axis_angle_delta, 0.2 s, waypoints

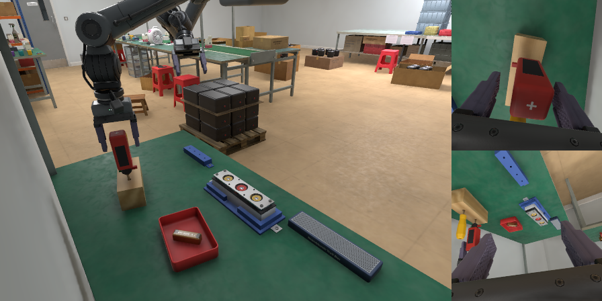R 301 52 313, 12 64 -76, -98 18 0, 94. L 624 301 191, 0 0 -100, 99 -15 0, 74. Base. Camera 675 1026 515, -41 -78 -47, -88 48 -2

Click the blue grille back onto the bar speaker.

right position: 0.0 0.0 0.0
left position: -0.3 0.2 4.9; gripper: 7.8
base: 0.0 0.0 0.0
